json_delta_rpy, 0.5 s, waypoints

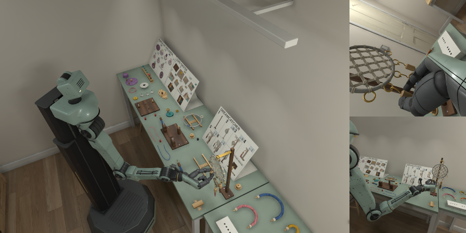R 738 172 217, 62 77 17, 78 -58 -23, 5, tips 20 38 148, 21 71 150, 9 53 80, -14 50 72. Base. Camera 1050 -619 1519, -39 60 -70, 87 49 -7

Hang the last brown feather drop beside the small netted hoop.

{"arm": {"position": {"x": 1.0, "y": -1.1, "z": -1.7}, "rotation": {"roll": -0.1, "pitch": 0.1, "yaw": 0.0}, "grip": 0.08, "thumb": {"thumb_x": -0.1, "thumb_y": -3.5, "thumb_z": 0.2}, "index": {"index_x": -0.4, "index_y": 4.2, "index_z": 0.2}, "middle": {"middle_x": -0.1, "middle_y": -0.9, "middle_z": 0.5}, "ring": {"ring_x": 0.0, "ring_y": 0.0, "ring_z": -0.1}}}
